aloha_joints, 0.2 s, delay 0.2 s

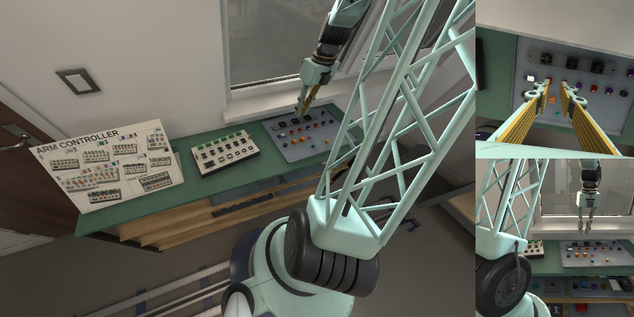R joints 32 28 116 2 37 -37, 586 -336 969, 0 3 -100, 6 -100 -3, 26. Torso joints 76. Base. Camera 49 187 1495, 55 -18 -82, -31 -95 0
[0.555, 0.481, 2.027, 0.038, 0.650, -0.649, 0.15, 0.076, 0.000, 0.000, 0.000]

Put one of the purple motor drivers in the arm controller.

[0.654, 0.570, 1.978, -0.005, 0.597, -0.688, 0.14, 0.076, 0.000, 0.000, 0.000]
